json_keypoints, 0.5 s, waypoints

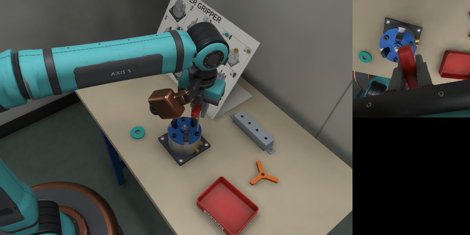R 616 -57 188, 0 1 -100, 61 -79 0, 17. Camera 324 -507 840, 27 55 -79, 90 -44 0
{"arm": {"points": [615.5, -57.9, 308.5, 604.5, -42.6, 188.5, 627.0, -71.8, 188.4]}}

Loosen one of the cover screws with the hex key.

{"arm": {"points": [615.6, -58.3, 293.7, 609.2, -49.5, 173.7, 622.1, -65.4, 173.6]}}
